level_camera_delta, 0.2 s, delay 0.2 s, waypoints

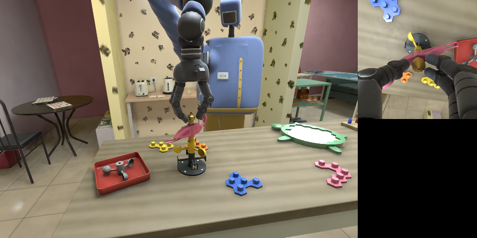R 36 198 584, 0 100 0, -97 0 -25, 29, tips 0 -27 177, 15 25 178, -15 25 178. Camera 403, -1 34 94, 100 4 0

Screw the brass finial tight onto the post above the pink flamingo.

R500500501500438500490t500505500i500496500m500496500
